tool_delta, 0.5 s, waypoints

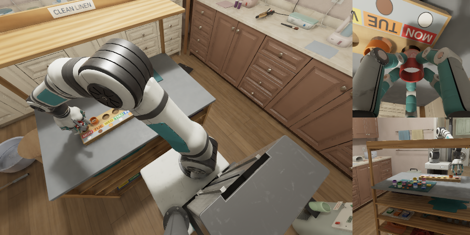R -496 596 323, -19 97 14, -98 -18 -6, 34, tips 0 -24 147, 25 -8 146, 15 20 147, -15 21 147, -23 -7 147. Base. Camera 676, 0 85 52, 100 0 0

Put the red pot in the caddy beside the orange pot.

R500497516505502500485t500509496i489503495m492491494r507490495l512504494
